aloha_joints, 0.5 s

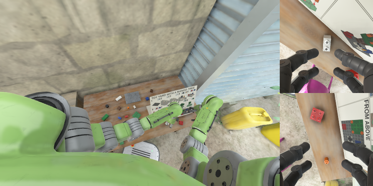R joints 22 -4 34 72 135 127 93, 461 -352 124, 0 0 -100, 94 34 0, 54, tips 18 -35 146, 18 35 147, -18 35 147, -18 -35 147. L joints -48 11 24 52 40 -101 -121, 373 -186 65, -7 -15 -99, 94 -34 -2, 25, tips 18 21 147, 18 -21 146, -18 -21 146, -18 21 147. Torso joints 780. Base. Camera 100 15 892, 51 14 -85, 25 -97 0
[-0.840, 0.200, 0.414, 0.910, 0.696, -1.755, -2.113, 0.20, 0.018, 0.021, 0.147, 0.018, -0.021, 0.146, -0.018, -0.021, 0.146, -0.018, 0.021, 0.147, 0.385, -0.075, 0.599, 1.252, 2.354, 2.219, 1.623, 0.43, 0.018, -0.035, 0.146, 0.018, 0.035, 0.147, -0.018, 0.035, 0.147, -0.018, -0.035, 0.147, 0.780, 0.000, 0.000, 0.000]

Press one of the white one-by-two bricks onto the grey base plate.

[-0.837, 0.226, 0.361, 0.882, 0.664, -1.670, -2.208, 0.20, 0.018, 0.021, 0.147, 0.018, -0.021, 0.146, -0.018, -0.021, 0.146, -0.018, 0.021, 0.147, 0.384, -0.075, 0.599, 1.251, 2.353, 2.219, 1.622, 0.43, 0.018, -0.036, 0.147, 0.018, 0.035, 0.147, -0.018, 0.035, 0.147, -0.018, -0.035, 0.147, 0.780, 0.000, 0.000, 0.000]
